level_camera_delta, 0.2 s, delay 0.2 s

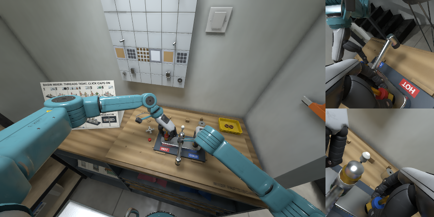R 168 497 291, -1 100 0, 37 0 93, 17, tips 15 30 124, 25 61 125, 6 63 125. L 21 497 328, 0 100 0, -90 0 43, 16, tips 17 -31 124, 25 -63 125, 5 -62 124. Base. Camera 578, 0 67 74, 100 0 0

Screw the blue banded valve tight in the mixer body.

R500500500499511499502t500499500i500502500m500501500 L500500500500511500502t500501500i500499500m500499500
